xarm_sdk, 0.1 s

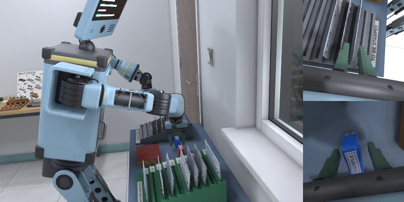R 432 116 38, 0 1 -100, -100 -1 0, 55. L 313 436 152, 3 -70 -71, -100 1 -5, 18. Base. Camera 260 -1280 681, 4 96 -27, 99 -6 -8
right.set_servo_cartesian([432.4, 115.9, 38.2, 179.8, 0.7, -89.6])
right.set_gripper_position(426)
left.set_servo_cartesian([313.2, 435.8, 152.3, -176.0, -44.5, -93.5])
left.set_gripper_position(141)
base.move(0.0, 0.0, 0.0)

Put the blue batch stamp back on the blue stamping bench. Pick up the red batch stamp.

right.set_servo_cartesian([432.4, 115.9, 51.2, 179.8, 0.7, -89.6])
left.set_servo_cartesian([313.1, 435.6, 152.3, -176.0, -44.5, -93.5])
